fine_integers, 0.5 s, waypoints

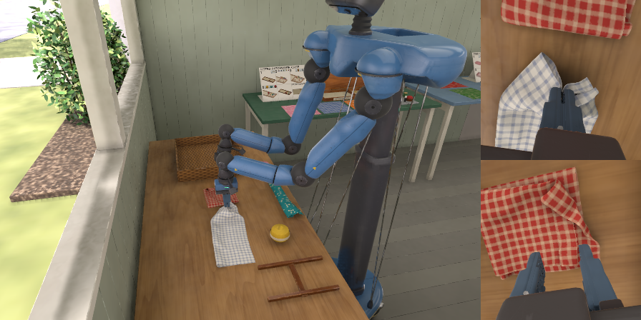R 506 -270 91, 14 9 -99, 1 -100 -9, 40. L 521 -68 64, 0 -7 -100, -100 3 0, 2. Base. Camera 700 1114 929, -18 -86 -48, -98 21 -2
50626,-27037,9072,-30419,-62,-2122,3967,52117,-6849,6395,21490,-22217,709,209,0,0,0

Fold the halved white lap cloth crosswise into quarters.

50621,-27042,9056,-30324,-210,-2059,3967,52130,-5692,7837,21251,-21784,1468,347,6,-1,3
